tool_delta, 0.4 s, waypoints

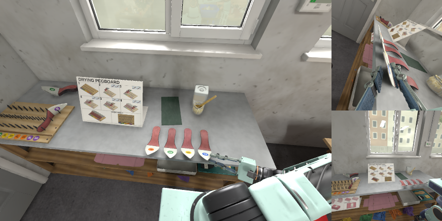R 255 710 280, -85 27 45, 9 -77 63, 25. Base. Head 6 49. Camera 757, 0 75 66, 100 0 0

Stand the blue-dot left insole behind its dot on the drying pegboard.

R500500519500500500500 B500500500 E499500
